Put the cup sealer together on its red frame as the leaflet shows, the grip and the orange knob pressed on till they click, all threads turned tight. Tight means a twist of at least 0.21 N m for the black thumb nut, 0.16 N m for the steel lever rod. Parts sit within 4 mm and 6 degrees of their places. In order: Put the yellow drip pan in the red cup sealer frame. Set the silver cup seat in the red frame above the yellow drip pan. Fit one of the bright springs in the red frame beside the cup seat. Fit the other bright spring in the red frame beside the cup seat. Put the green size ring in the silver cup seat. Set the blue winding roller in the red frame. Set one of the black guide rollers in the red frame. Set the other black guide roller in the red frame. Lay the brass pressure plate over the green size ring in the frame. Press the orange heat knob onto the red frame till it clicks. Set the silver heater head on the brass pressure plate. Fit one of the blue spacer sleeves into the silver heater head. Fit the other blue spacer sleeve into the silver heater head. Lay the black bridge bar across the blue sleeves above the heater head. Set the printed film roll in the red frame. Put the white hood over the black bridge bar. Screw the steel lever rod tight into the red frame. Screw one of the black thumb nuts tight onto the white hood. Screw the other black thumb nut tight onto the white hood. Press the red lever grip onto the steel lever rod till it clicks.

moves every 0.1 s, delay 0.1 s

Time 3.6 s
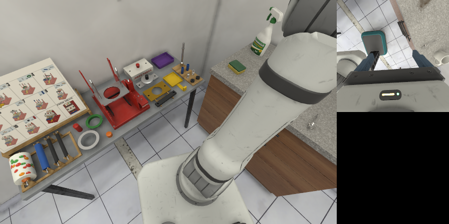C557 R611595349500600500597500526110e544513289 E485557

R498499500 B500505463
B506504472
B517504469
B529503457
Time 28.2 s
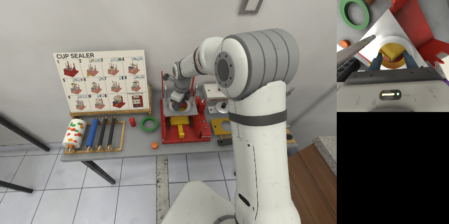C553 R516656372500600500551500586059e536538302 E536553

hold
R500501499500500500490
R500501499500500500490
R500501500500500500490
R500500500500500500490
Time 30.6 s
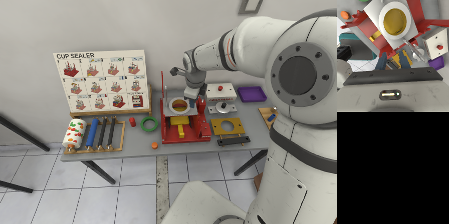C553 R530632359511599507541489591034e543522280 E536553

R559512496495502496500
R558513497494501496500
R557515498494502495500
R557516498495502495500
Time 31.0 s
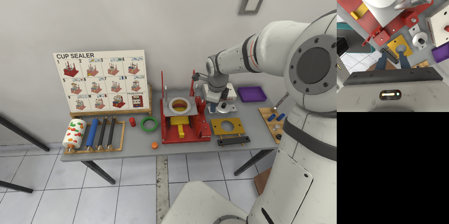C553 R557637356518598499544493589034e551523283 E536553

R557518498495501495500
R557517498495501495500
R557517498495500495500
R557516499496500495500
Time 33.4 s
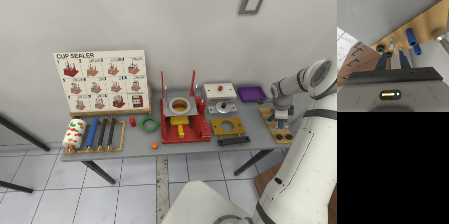C553 R646669355541589480544500590034e591552308 E536553

R500513500
hold
hold
hold
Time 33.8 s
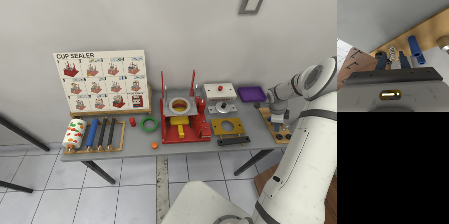C553 R645677355541589480544500590034e592556310 E536553

R500500500500500500474
hold
hold
hold
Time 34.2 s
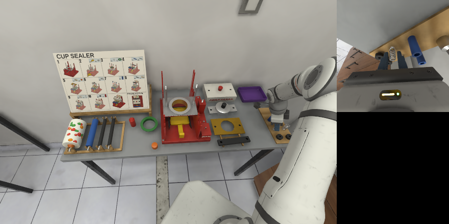C553 R645677355541589480544500590024e592556310 E536553

hold
hold
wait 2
R500492500
R499483500
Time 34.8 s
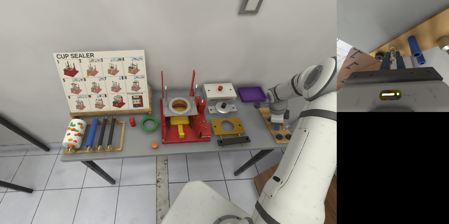C553 R645677355541589480544500590016e592556310 E536553

R495473500
R488469500500499500500
R475470501500497500500
R462474502500495500500
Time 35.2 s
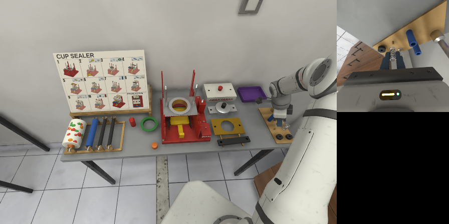C553 R642666355541589481543500590016e589550307 E536553

R453476503500495500500
R450476504500495500500
R449476503500495500500
R448476503500494500500
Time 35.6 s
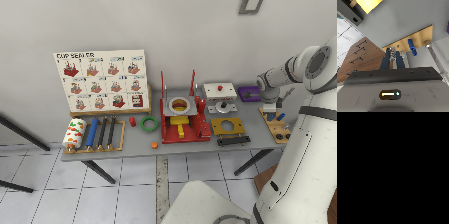C553 R623655356543589484536500593016e577540302 E536553

R448477503499494501500
R448477504499494501500
R449478504499495500500
R448478503500495500500
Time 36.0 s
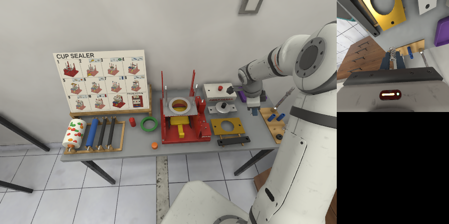C553 R601646358544589487527500596016e565533297 E536553

R448477503500495501500
R448477503499495501500
R449477503499495500500
R448478504499495500500
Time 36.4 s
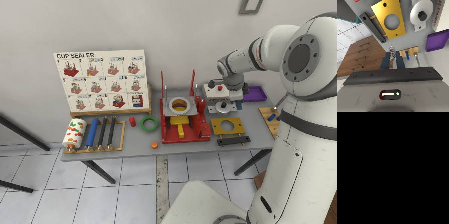C553 R580636359545589490520501598016e555528291 E536553

R448477504500495500500
R448477503499495501500
R448477503499495501500
R449478504499495500500
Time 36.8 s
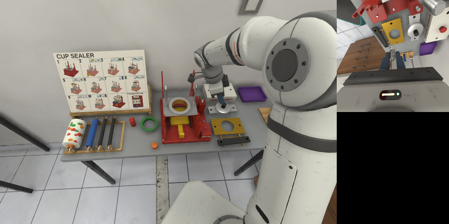C553 R561628360546589492514502599016e546525287 E536553

R449479506500495500500
R448479507500495500500
R448478507500495500500
R449479509500495500500
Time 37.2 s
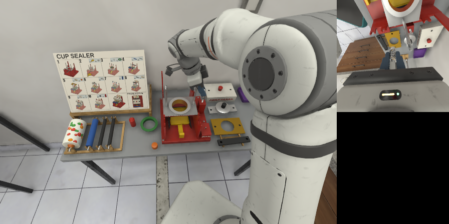C553 R536617362546588496506502600016e538526285 E536553

R449480512500495500500
R449483513501495500500
R448488514501494500500
R450492513501495501500
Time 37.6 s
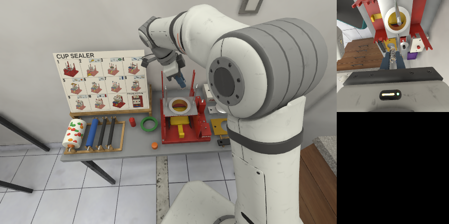C553 R518610366547588499499501600016e529529287 E536553

R461496511501496502500
R475499507
R489500503
R496500501500499500500
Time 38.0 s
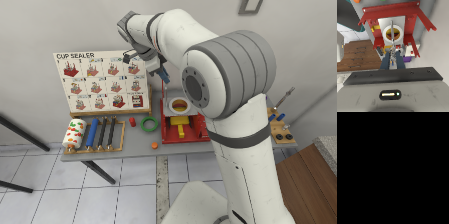C553 R500608371546589503494500600016e521534291 E536553

hold
hold
R501500500
hold
R501500500
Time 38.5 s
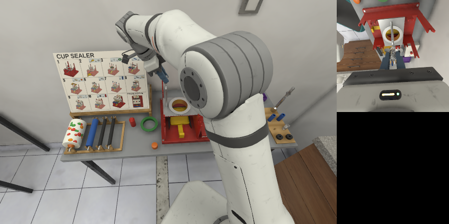C553 R500608371546589503493500600016e520535291 E536553

R501500500
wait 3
R501501501
R501504502
R501508502
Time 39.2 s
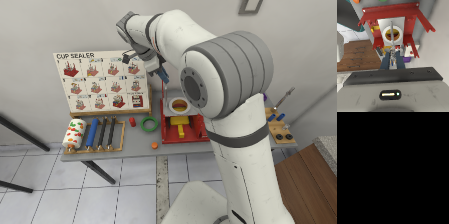C553 R501609371546589503493500600016e521535292 E536553

R500512500
R500518500
R499525500
R500532500
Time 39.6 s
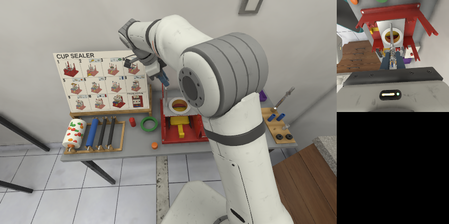C553 R501615372546589503493500600016e520536293 E536553

R500536500
R500537500
R500537500
R500537501
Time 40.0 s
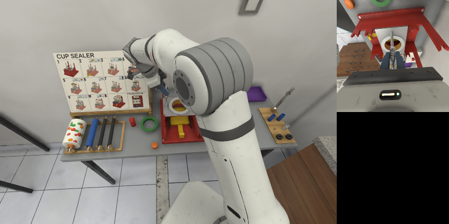C553 R501630372546589503493500600016e518539296 E536553

R500536501
R500532501
R500527500
R500519500
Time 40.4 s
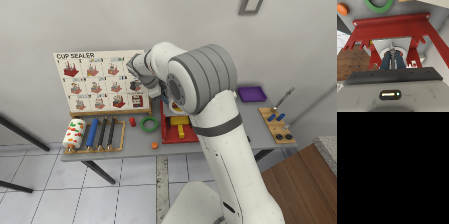C553 R501644372546589503493500600016e516544300 E536553

R500512500
R500505500
hold
hold
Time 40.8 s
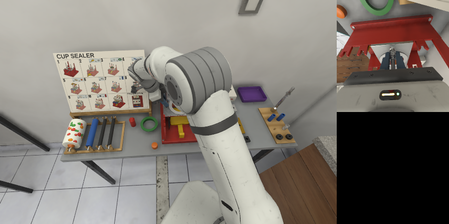C553 R501648372546589503493500600016e515546302 E536553

R500500500
hold
hold
hold
R500500500500500500516
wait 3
